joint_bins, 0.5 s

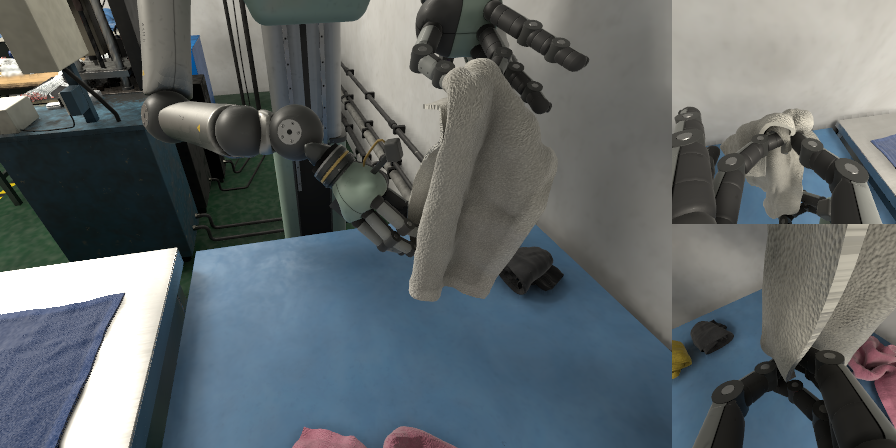R joints 15 14 -33 102 -39 -39 119, 558 84 1050, 50 66 -55, 81 -58 4, 0, tips 0 -5 144, 23 -7 142, 0 12 148, -23 -9 141. L joints 17 29 -28 136 -13 -70 136, 580 97 1274, 90 -24 -36, -25 -97 0, 3, tips 0 15 144, 23 -89 140, 0 -5 146, -23 -77 145. Torso joints 935. Base. Camera 904 -99 1378, -77 14 -62, 19 98 -2

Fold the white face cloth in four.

133 143 130 143 112 113 127 0 128 128 128 128 128 128 128 128 128 128 128 128 120 82 185 125 2 126 144 0 128 128 128 128 128 128 128 128 128 128 128 128 130 128 128 128
